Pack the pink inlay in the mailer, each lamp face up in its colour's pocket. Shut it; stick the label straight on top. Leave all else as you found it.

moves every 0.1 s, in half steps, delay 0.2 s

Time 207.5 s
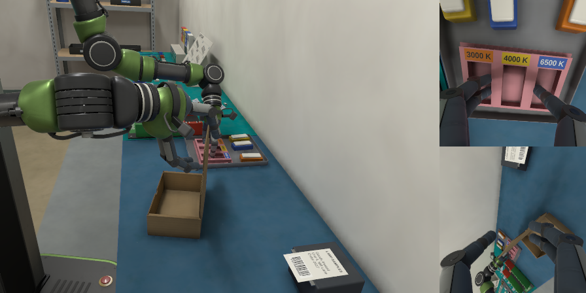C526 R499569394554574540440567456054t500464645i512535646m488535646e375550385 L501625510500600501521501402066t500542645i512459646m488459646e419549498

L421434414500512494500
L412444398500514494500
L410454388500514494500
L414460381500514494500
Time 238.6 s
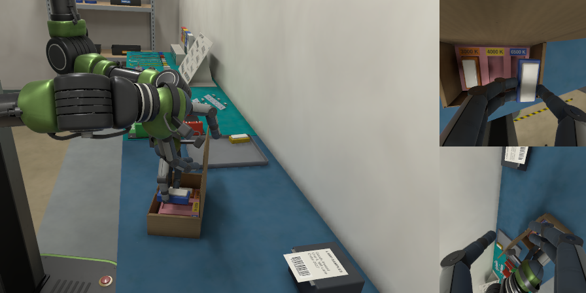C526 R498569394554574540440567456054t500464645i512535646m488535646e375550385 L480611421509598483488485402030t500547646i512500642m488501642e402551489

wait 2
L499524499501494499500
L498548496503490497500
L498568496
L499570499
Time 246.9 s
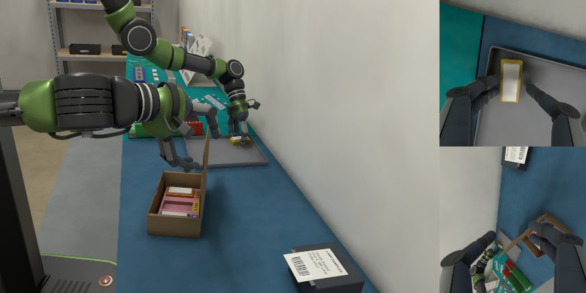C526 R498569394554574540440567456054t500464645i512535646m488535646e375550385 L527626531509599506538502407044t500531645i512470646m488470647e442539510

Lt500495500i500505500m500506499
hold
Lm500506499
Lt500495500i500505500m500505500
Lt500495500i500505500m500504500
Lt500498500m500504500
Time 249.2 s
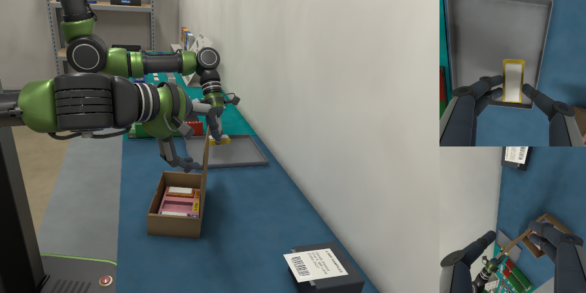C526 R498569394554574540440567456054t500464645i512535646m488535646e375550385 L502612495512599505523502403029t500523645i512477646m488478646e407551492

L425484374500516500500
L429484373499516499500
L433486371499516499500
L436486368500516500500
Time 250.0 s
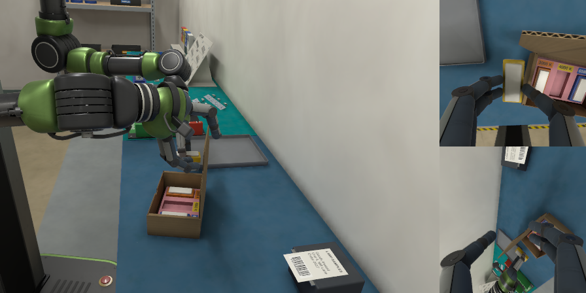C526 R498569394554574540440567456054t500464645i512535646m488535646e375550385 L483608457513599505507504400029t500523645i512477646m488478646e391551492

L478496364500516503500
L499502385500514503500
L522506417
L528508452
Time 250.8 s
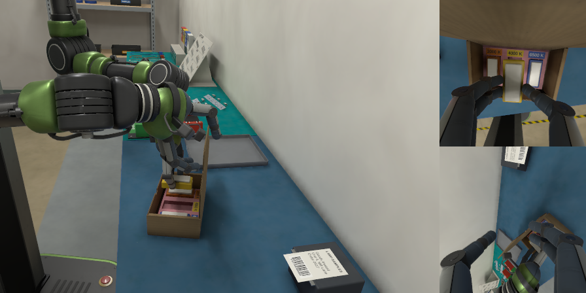C526 R499569394554574540440567456054t500464645i512535646m488535646e375550385 L481608427511599504495505400029t500523645i512477646m488478646e403551488

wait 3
L499500501
hold
hold
L497528503500504500500
L497554506499508501500
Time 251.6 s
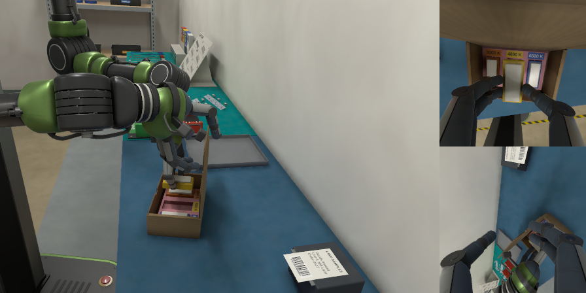C526 R498569394554574540440567456054t500464645i512535646m488535646e375550385 L481608428511599504495505400029t500523645i512477646m488478646e403551488

L497576506
L499580504
L499568501
L499550501
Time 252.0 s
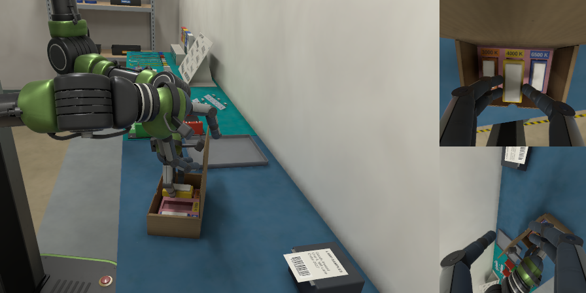C526 R498569394554574540440567456054t500464645i512535646m488535646e375550385 L481616428510599503492504400029t500523645i512477646m488478646e403551488

L499528501
hold
hold
hold
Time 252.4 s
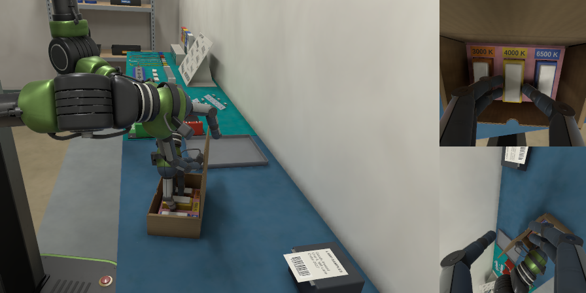C526 R498569394554574540440567456054t500464645i512535646m488535646e375550385 L481624428510599503492504400029t500523645i512477646m488478646e404551488

hold
Lt500493498i500506498m500506498
Lt500499500i500501500m500501500
Lt500502500i500498500m500499500
Lt500503500i500497500m500497500
Lt500503500i500497500m500497500
hold
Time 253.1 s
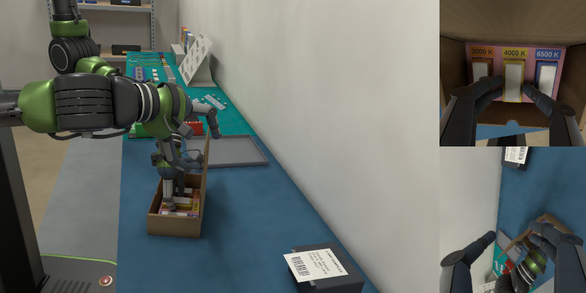C526 R498569394554574540440567456054t500464645i512535646m488535646e375550385 L481624428510599503492504400032t500525645i512475647m488477647e404551488

Lm500498500
hold
hold
Lt500501500m500499500
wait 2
R497522519i500501500m500501500 L497468500t500509500i500492500m500492500
R496546537 L494432500499500499500
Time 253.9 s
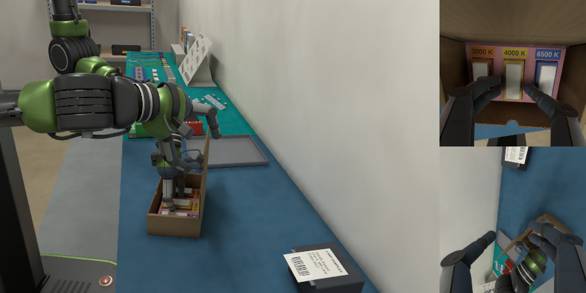C526 R498569394554574540440567456054t500464645i512535646m488535646e375550385 L481624428510599503492504400038t500528645i512473647m488473647e404551488

R494568554 L493392507494494497500
R494572557 L495372517488488495500i500496500m500496500
R493556543 L504370534478478494500
L515376543471472493500
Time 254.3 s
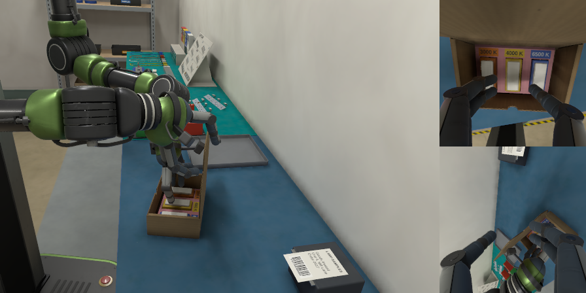C526 R498576399554574540440567456054t500464645i512535646m488535646e373549384 L481614428511599502493502400053t500536645i512466647m488466647e402551489

L523386549467466492500
R500502503 L529394551464464489500
L532400551464464489500
L532408551464464489500
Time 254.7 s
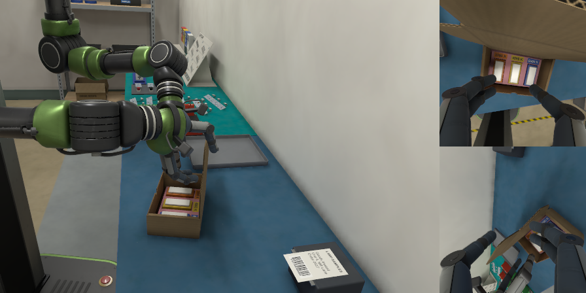C526 R498581403554574540440567456054t500464645i512535646m488535646e371549383 L483595434516598489508487401055t500536645i512465647m488465647e395551492

L535416548464462489500
L537428545464462489500
L540442542464462489500
L541458538464462492500
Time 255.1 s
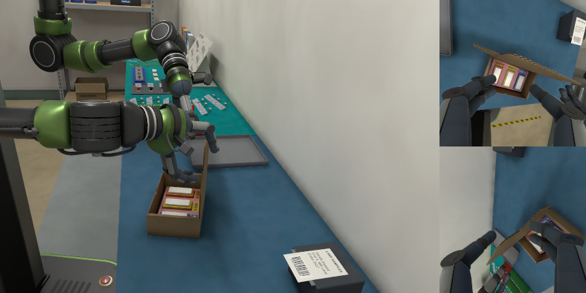C526 R498581404554574540440567456054t500464645i512535646m488535646e372549383 L490579443527592472528465410055t500536645i512465647m488465647e388551493

L538478532464460492500
L532498527466460493500
L524520522467458492500
L516532518469458493500
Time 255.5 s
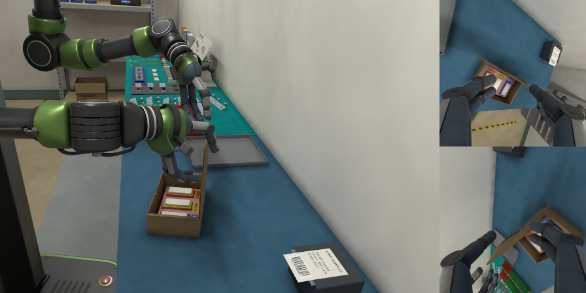C526 R498581404554574540440567456054t500464645i512535646m488535646e372549383 L496574447536585462541449424055t500536645i512465647m488465647e385550493

L509540514471462493500
L503540511476466494500
L499530507484476496500
L499518504
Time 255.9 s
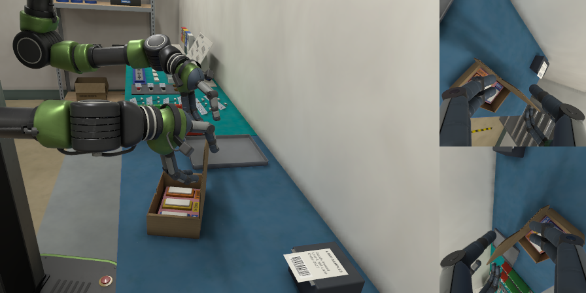C526 R498581404554574540440567456054t500464645i512535646m488535646e372549383 L499578450547577457553436444055t500536645i512465647m488465647e378549493

hold
hold
hold
hold
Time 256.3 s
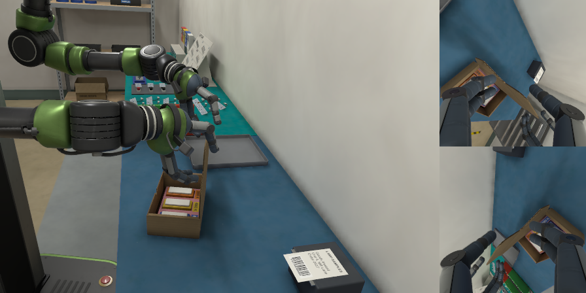C526 R498581404554574540440567456054t500464645i512535646m488535646e372549383 L499581450552574458557433452055t500536645i512465647m488465647e375548494

R498502520 L496502483
R497506538 L496506463
R497510554 L495510446
R497512557 L496512442499502499500
R494510548500492497500 L492510452497510497500
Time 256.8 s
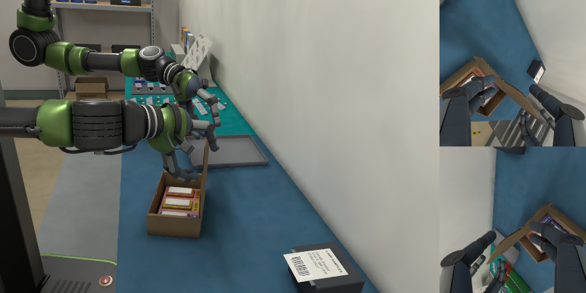C526 R498582408554574540440567456054t500464645i512535646m488535646e371549381 L499582446552574458557433452055t500536645i512465647m488465647e376548495

R490510534501482493500 L489510465497518494500
R485508519501472490500 L484510482497528492500
R482508508504466487500 L480508492497536486500
R479506502504462484500 L479506500495540485500
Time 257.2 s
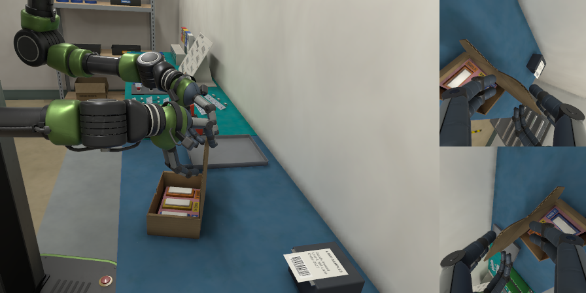C526 R497584414553573544445568452054t500464645i512535646m488535646e372549380 L498584440550573453552432449055t500536645i512465647m488465647e377549496

R477506501505460483500 L477504501495540482500
R479506500502464477500 L479504502496536478500
R482506499500470470500 L482506502497530470500
R482506499497476465500t500500501 L483508501500524465500
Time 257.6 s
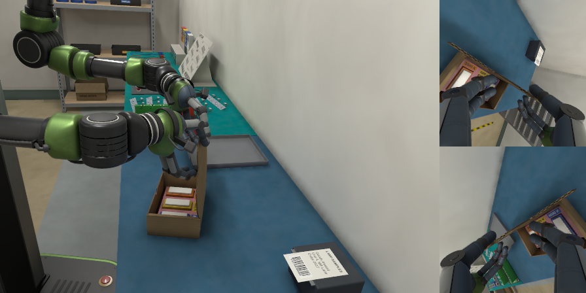C526 R494585415549568554460573444055t500464645i512535646m488535646e374550382 L495585439546568443536427442055t500537645i512465647m488465647e378549494

R483508501495482461500 L483508501501518460500t500500501
R483510501494484459500 L483510501504516457500
R486512501491486459500 L486512501507514457500
R487514502488486459500 L487514499509512457500
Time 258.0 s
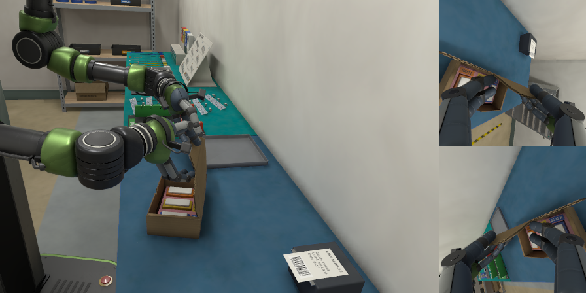C526 R491586415555558560484578439055t500463646i512536646m488535646e374550383 L492586440551558436512422438056t500537646i512464647m488465647e378549492

R489516503485488460500 L490516499512512457500
R489518503481486461500 L491518498517514461500
R490520502476486467500 L491520498522514464500
R492522503470486470500i500501501 L493522496527514468500t500499499
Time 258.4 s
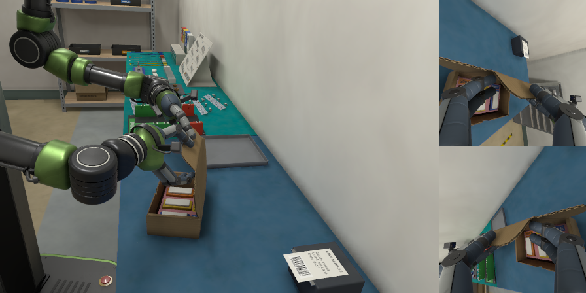C526 R489588415563550560505574433055t500463646i512535646m488535646e374550384 L490588440559549436491425434055t500537646i512465646m488465647e377549492

R494522503468490473500 L496522496531510469500
R496522504466496475500 L496522496531504472500
R499520504472500480500 L498520496527500479500i500497501
R499508501490500493500t500500499i500502500 L499510499511500494500i500496501
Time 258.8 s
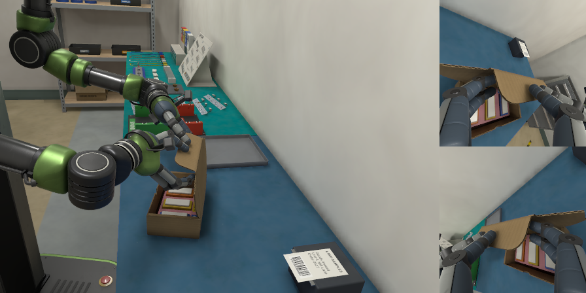C526 R488591415567548556520561423054t500464646i512534647m488535646e373549384 L489591439564548440475439425053t500536645i512467646m488465647e376549492

R500496500509498508500i500503500 L501496501492502509500
R504488496522500520500 L504488504478500521500t500501501i500496501
R507482490528504526500t500499500 L508482510473496527500t500501501
R507482487528510528500 L508482512473492529500i500497500
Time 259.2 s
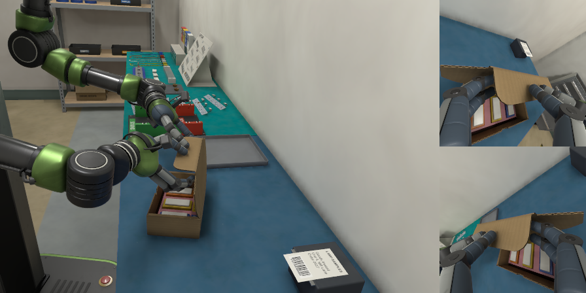C526 R488591415568549555521559422054t500464645i512535647m488535646e372549383 L489591439564548441474441424054t500536645i512465647m488465647e376549493

R505482483527514530500 L508482518476486532500i500497500
R505480480524518533500i500499500 L507480520479484535500
R503478476521520533500 L505480524482480535500
R504474471518522533500t500501500 L507476528485478535500i500501500
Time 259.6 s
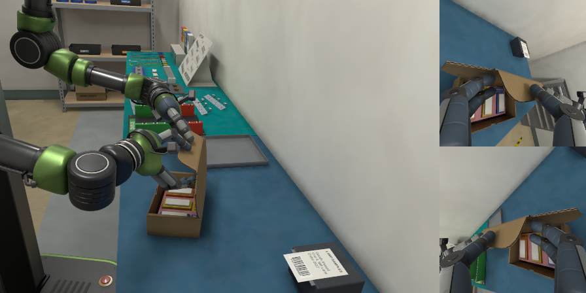C526 R489589413563551559505573432057t500462645i512537647m488535646e374550384 L490589442559550437491426433057t500537646i512462647m488465647e377549491

R504474469516520533500 L506474529486478533500i500502500
R503478476511516524500 L505476524491484524500
hold
hold
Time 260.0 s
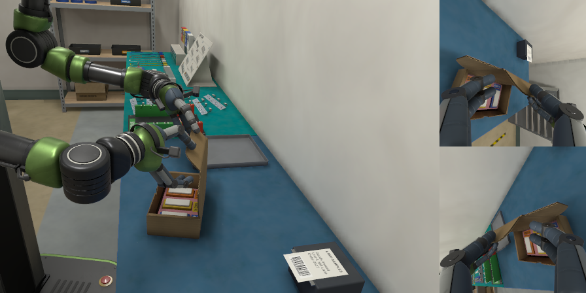C526 R490585409560556558486578439056t500463645i512536647m488535646e373549385 L491586445556555438510422439056t500537646i512463647m488465647e375548491

hold
hold
hold
R501492482499506507500t500492500i500508500m500509500 L504488517502500510500t500508500i500492500m500491500
R505486462498512514500t500483500i500517500m500517500 L513478536501498520500t500513500i500488500m500487500
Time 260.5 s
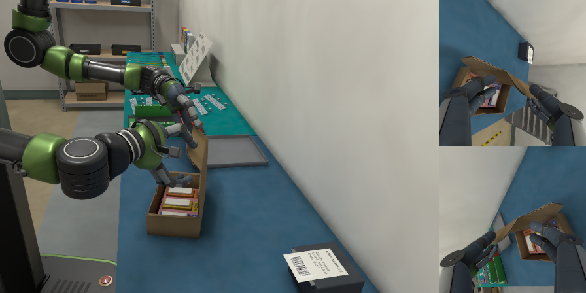C526 R490584408559557557482579441056t500463645i512536647m488535646e372549385 L492584447556557439515421440056t500537646i512464647m488465647e374548490

R517478437500520521500t500479500i500522500m500522500 L532470562501494531500
R535474423498526526500t500484500 L552472577502486537500i500493499
R560480422498530528500 L571488576503476535500
R579490431498532528500 L584506566504466531500
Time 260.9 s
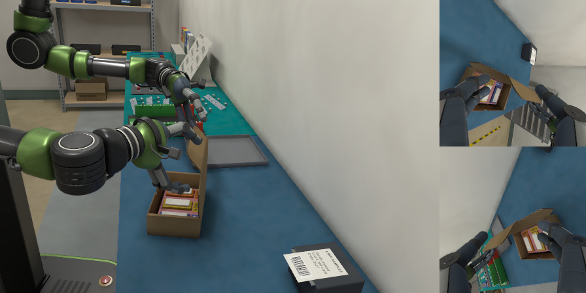C526 R493582400558562552469576443094t500444645i512555647m488555647e373549386 L495581454549564441526424440079t500549646i512453647m488453647e378549488

R590508455501534528500 L581526542504460525500
R588524481501534525500 L573538521504456520500
R575536501502532521500 L557544500503458514500
R559538513502528518500 L542540490502462510500
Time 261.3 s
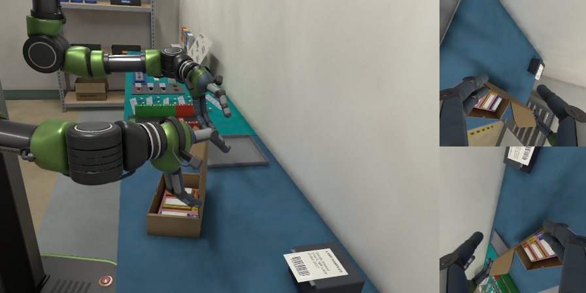C526 R506583391556572542448570450100t500441645i512558647m488558647e383551383 L508584463548573451549431446081t500550646i512452646m488452647e387551489

R536528514 L524528489
R519514509500512506500 L511514494501486501500
L503506497
R499500501500502500500
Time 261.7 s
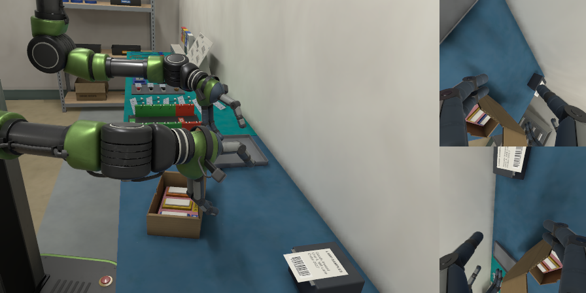C526 R514588393555576536437565458100t500441645i512558647m488558647e387551381 L514589461552575460560434454081t500550646i512452646m488452647e388551490

hold
L497498500500500500500
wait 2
Ri500507500
Ri500504501
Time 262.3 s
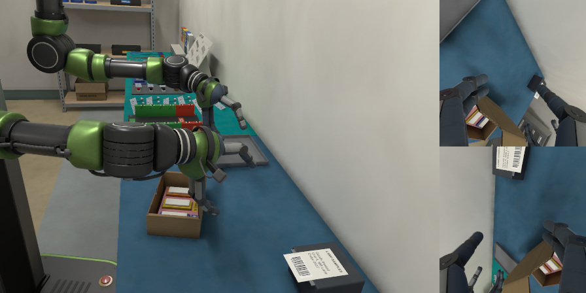C526 R514588393555576536437565458100t500441645i512558647m488558647e387551381 L514589461553575461560434455081t500550646i512452646m488452647e388551490

Ri500504501
Ri500504500
Ri500506500 L499500499
Ri500506499
Ri500506499
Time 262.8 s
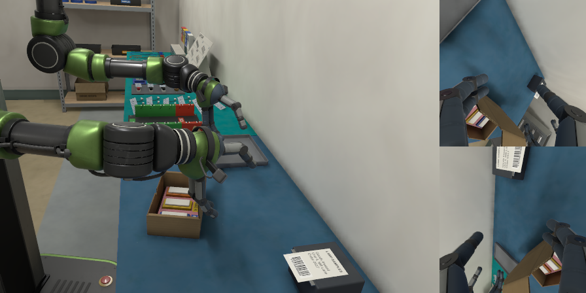C526 R514588393555576536437565458104t500441645i512566647m488558647e387551381 L514589461553575461560434455081t500550646i512452646m488452647e388551490

Ri500506499
Ri500506499
Ri500505499
hold
Ri500501500
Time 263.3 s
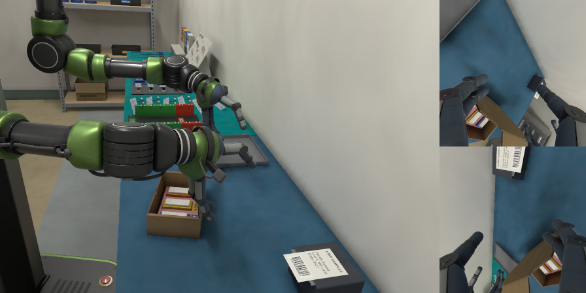C526 R514588393555576536437565458109t500441645i512576646m488558647e387551381 L514590461553575461560434455081t500550646i512452646m488452647e388551491

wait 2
R486500512 L488498489
R474500522 L476498478499500501500
R460500526501500499500 L461498475
R451500523503500497500 L451500480
R447500522504496496500 L448500480500502500500
